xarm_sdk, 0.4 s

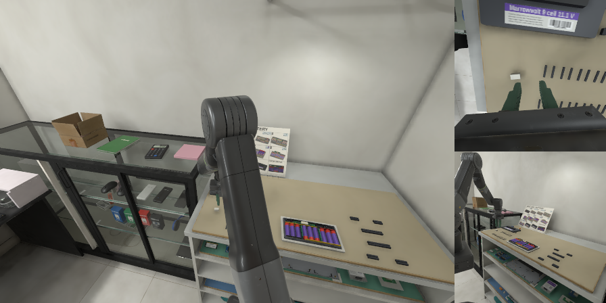R 473 284 924, 0 -1 -100, 36 -93 1, 33. Base. Camera -85 36 1552, 80 33 -50, 38 -93 0
arm.set_servo_cartesian([472.9, 284.5, 923.7, 179.4, 0.0, 21.3])
arm.set_gripper_position(253)
base.move(0.0, 0.0, 0.0)

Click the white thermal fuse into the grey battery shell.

arm.set_servo_cartesian([466.9, 317.4, 908.7, 179.9, -0.3, 22.0])
base.move(-0.1, 0.1, 0.0)
